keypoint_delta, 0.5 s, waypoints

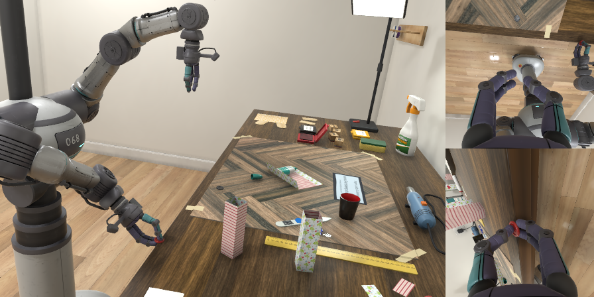R -110 466 684, 75 64 -18, -63 77 14, 2, tips 0 -13 95, 8 1 96, -8 1 95. L -70 185 953, 0 100 0, -23 0 -97, 8, tips 0 10 96, 8 -9 97, -8 -9 97. Camera 1226, 3 34 94, 100 -7 0

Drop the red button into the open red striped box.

R499495500498504500503497499t500513495i500491496m500492496 L500500500501500504499500496i500500500m500500500
